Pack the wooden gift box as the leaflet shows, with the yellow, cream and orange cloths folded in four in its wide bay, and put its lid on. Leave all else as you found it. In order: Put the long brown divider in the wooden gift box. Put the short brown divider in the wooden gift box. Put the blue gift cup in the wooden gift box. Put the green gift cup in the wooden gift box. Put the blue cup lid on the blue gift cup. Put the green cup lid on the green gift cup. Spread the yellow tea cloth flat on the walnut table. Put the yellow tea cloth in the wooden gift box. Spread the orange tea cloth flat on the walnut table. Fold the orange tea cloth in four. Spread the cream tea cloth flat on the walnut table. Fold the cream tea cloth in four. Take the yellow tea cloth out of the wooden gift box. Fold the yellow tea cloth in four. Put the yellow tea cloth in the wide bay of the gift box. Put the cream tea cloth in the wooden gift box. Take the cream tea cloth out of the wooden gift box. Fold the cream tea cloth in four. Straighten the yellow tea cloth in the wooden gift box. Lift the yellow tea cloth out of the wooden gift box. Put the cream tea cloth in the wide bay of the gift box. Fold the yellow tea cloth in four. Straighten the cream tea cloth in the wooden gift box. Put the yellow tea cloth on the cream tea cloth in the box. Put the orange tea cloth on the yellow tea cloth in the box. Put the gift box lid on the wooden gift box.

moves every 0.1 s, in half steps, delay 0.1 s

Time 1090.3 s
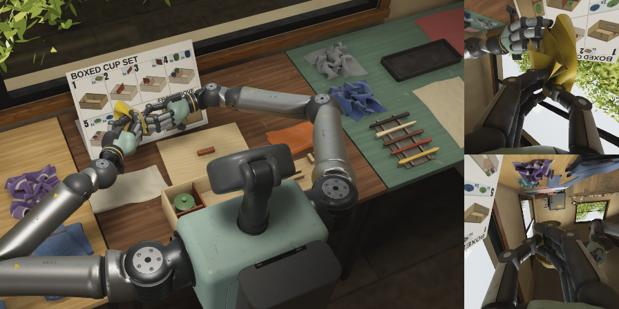C551 R451835550410510458542500409000t500492646i523497645m500508649r477497645e582804539 L447811527521521596402500521000t500514643i523503644m500497647r477504645e385794397

R500498500
hold
hold
hold
hold
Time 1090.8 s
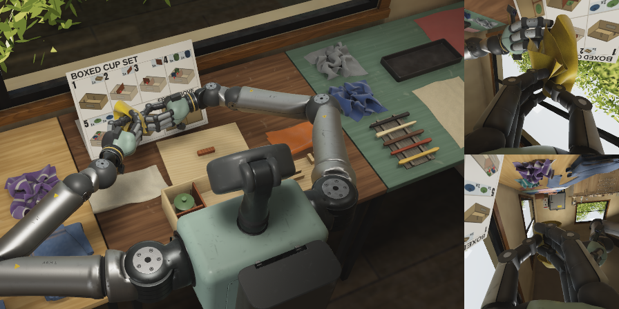C551 R450835550410510458542500409000t500492646i523497645m500508649r477497645e582804539 L447811527521521596402500521000t500514643i523503644m500497647r477504645e385794397

hold
R504496498
R507490498501500498500 L503496500500502500500
R508482499502500494500e500474503 L504490501500504500500
R513474500505500491500 L507484501499508502500e499486507
R518466499507498488500 L509480502499510502500
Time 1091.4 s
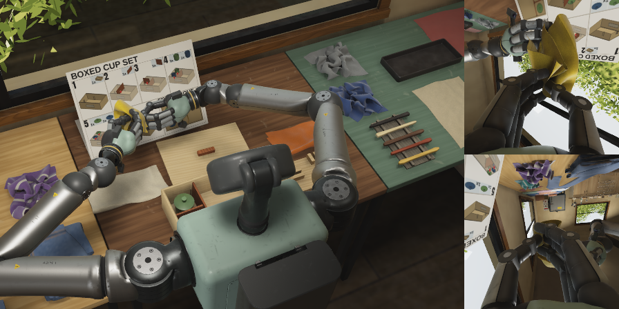C551 R452832550410515458542500409000t500492646i523497645m500509649r477497645e584799539 L448810528524522595403500524000t500514643i523503644m500497647r477504645e385793397

R526458500507498485500 L512474504499512502500
R528452499508498483500 L512474504497516500500
R527448501509498482500 L512472504497516500500
R526446500509498482500 L512470504499516502500
R527448498508498481500 L513472506499516502500
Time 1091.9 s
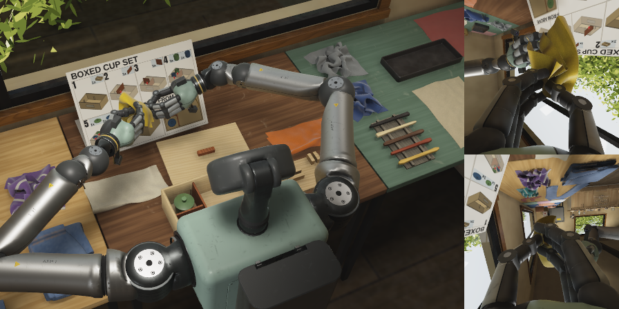C551 R459819551415531459544500410000t500492646i523497645m500509649r477497645e589783538 L451803529536523590407500537000t500514643i523503644m500497647r477504645e385789399

R528448499509498479500 L513474506499516502500
R531450499510500480500 L513478506499516502500
R531452496510498480500 L513484506497516500500
R532452495510498477500 L515488507497516500500
R533452493511498476500 L515490507499516502500
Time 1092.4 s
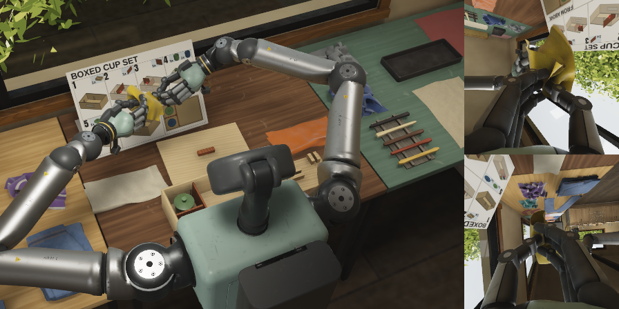C551 R467806551423551461544499410000t500493646i523497645m500509649r477497645e592765533 L455798531550526583414500551000t500514643i523503644m500497647r477504645e385787403

R535454494512498479500e495430471 L513492506499516502500
R535454494512498479500 L515492507499516502500
R531460494510500477500 L513492506500514500500
R527464495508500481500 L512494504500512500500
R522470495507498485500 L510496503499512502500
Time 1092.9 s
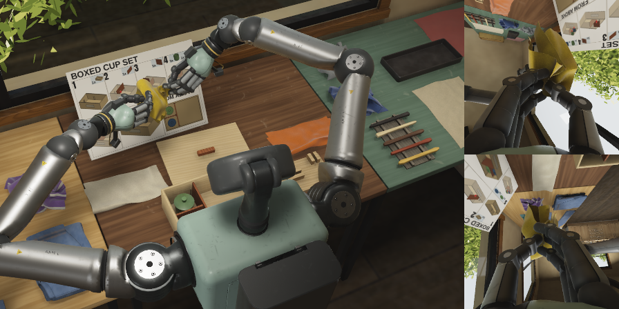C551 R476795550435568467544499410000t500493646i523497645m500509649r477497645e591748525 L458796533560527575422500563000t500514643i523503644m500497647r477504645e385787408

R519476495507498488500 L510496503499510502500
R515482497505500491500 L509496502500506500500
R511484496503500492500 L507496501500504500500
R507492498
hold
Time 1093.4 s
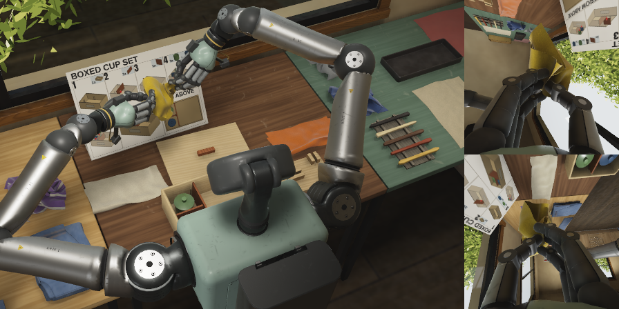C551 R479791549441574469545499411000t500493646i523497645m500509649r477497645e589742521 L460796533565527571426501567000t500514643i523503644m500497647r477504645e385786410

hold
hold
hold
hold
hold
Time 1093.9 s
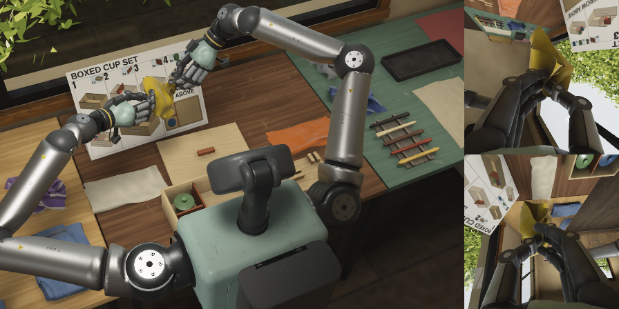C551 R479791549441574469545498411000t500493646i523497645m500509649r477497645e589742521 L459796534565527571426501567000t500514643i523503644m500497647r477504645e385786410

Lt500497499i500498501m500504498r500499500
Lt500508501i500484504m500489501r500483503
Lt500526502i500468504m500468502r500465504
Lt500535502i500456502m500463501r500453502
Li500466500
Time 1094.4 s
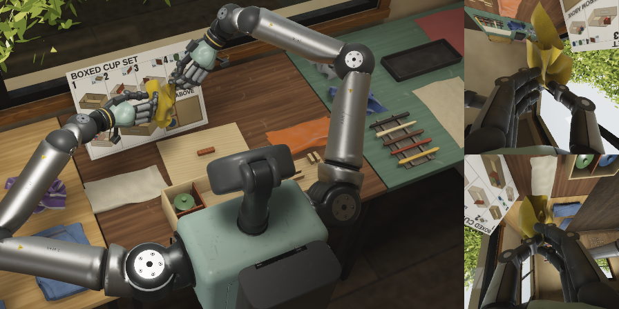C551 R479791549441574469545498411000t500493646i523497645m500509649r477497645e589742521 L459796534565527571426501567039t500531646i523477649m500474649r477476649e385786410

Lt500519499i500477498m500478497r500476497
Li500488498m500488498r500489498
Lm500492499
hold
hold
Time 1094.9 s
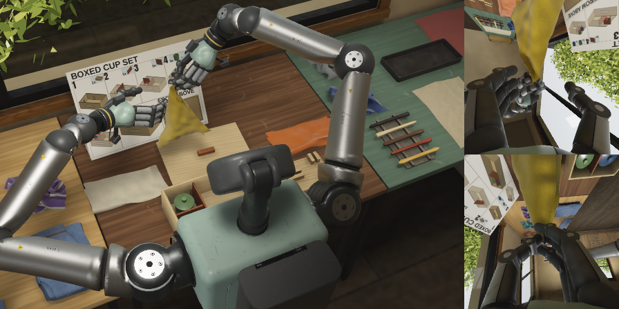C551 R479791549441574469545498411000t500493645i523497645m500509649r477497645e589742521 L459796534565527571426501567079t500549645i523453647m500453647r477453647e385786410

hold
hold
hold
hold
hold
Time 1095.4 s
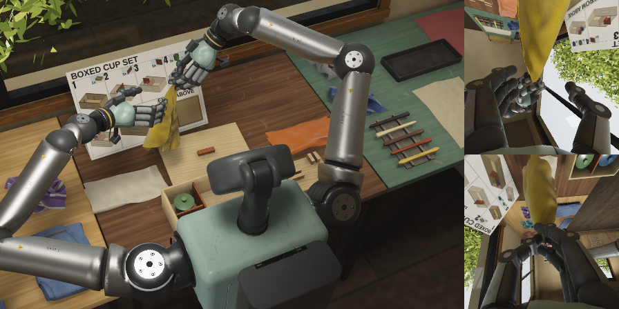C551 R479791549441574469545498411000t500493645i523497645m500509650r477497645e589742521 L459796534565527571426501567080t500550645i523452647m500452647r477453647e385786410

hold
hold
hold
L498498496499502502500
L491498493498504503500
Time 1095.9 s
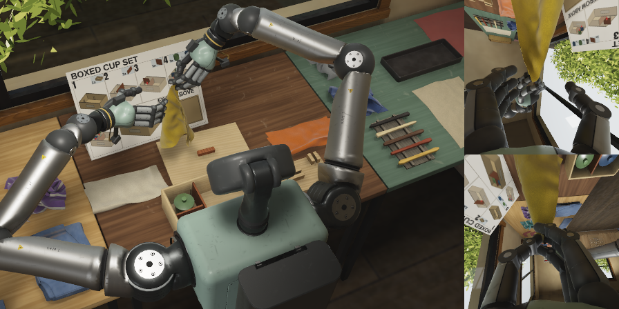C551 R479791549441574469545498411000t500493645i523497645m500509650r477497645e589742521 L459796533565528571426501567080t500550645i523452647m500452647r477453647e385786410

L480498487496506505500
L474498482496508505500
L470498479493510505500
L468496480492510507500
L470496479495510506500
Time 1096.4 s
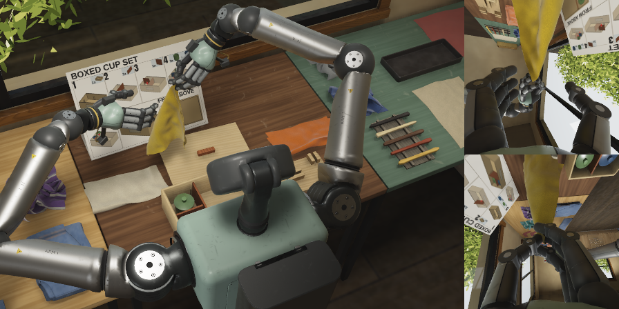C551 R479791549441574469545498411000t500493645i523497645m500509650r477497645e589742521 L451796529569534564432501573080t500550645i523452647m500452647r477453647e385785407

L478498483496508505500e501488493
L486500489
L494498495499502502500
L500498497
hold
